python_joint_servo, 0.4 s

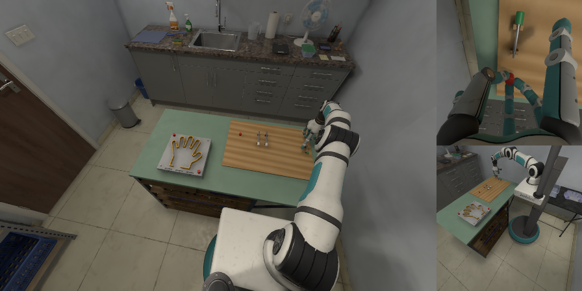R joints 19 75 40 -2 62 -61, 765 -250 891, 4 -4 -100, 73 68 0, 11, tips 0 -13 146, 101 -32 140, 9 12 146, -8 11 146, -99 -32 140. Torso joints 763. Base. Head 12 54. Camera 16 199 1700, 57 12 -81, 20 -98 0
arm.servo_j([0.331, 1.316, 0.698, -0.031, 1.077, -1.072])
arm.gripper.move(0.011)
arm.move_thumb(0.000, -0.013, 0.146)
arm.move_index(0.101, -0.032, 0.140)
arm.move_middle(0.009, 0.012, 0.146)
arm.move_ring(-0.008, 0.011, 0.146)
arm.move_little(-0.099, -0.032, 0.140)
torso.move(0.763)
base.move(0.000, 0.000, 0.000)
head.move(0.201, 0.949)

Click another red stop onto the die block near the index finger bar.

arm.servo_j([0.220, 1.091, 1.073, -0.033, 0.924, -1.096])
arm.gripper.move(0.000)
arm.move_thumb(0.000, 0.011, 0.129)
arm.move_index(0.099, -0.033, 0.140)
arm.move_middle(-0.005, -0.006, 0.132)
arm.move_ring(0.005, -0.007, 0.132)
arm.move_little(-0.091, -0.030, 0.145)
